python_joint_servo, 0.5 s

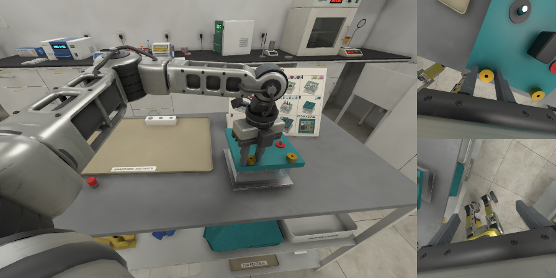R joints 140 56 -101 108 -53 111 -107, 330 -249 360, 0 0 -100, -29 -96 0, 110. L joints 97 31 -94 99 -84 88 115, 441 97 136, 0 -1 -100, 73 -68 0, 33. Torso joints 414. Base. Camera 115 43 449, 68 39 -62, 50 -86 0
right.servo_j([2.449, 0.986, -1.756, 1.883, -0.926, 1.936, -1.870])
right.gripper.move(0.110)
left.servo_j([1.699, 0.536, -1.645, 1.726, -1.459, 1.541, 2.006])
left.gripper.move(0.033)
torso.move(0.414)
base.move(0.000, 0.000, 0.000)

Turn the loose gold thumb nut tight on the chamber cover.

right.servo_j([2.448, 0.987, -1.757, 1.885, -0.927, 1.934, -1.870])
left.servo_j([1.733, 0.534, -1.692, 1.731, -1.442, 1.506, 2.917])
